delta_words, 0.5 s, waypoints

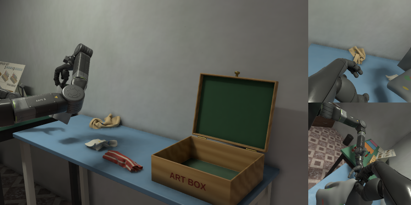R -474 320 1621, -17 98 8, -89 -19 41, 0, tips 18 47 121, 23 59 125, 6 57 124, -10 43 56, -22 42 51. L -584 495 1731, 68 47 -56, -64 0 -77, 49, tips 15 -15 124, 24 -79 125, 6 -79 125, -10 -40 66, -21 -39 59. Base. Camera 615, 0 25 97, 100 1 0

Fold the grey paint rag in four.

R left 9 down 2 near 10 ccw 10 tipright 1t500510496i499491497m500493497r500500500l501499500 Lt500499500i500501500m500500500r500500500l500500500 B500500500
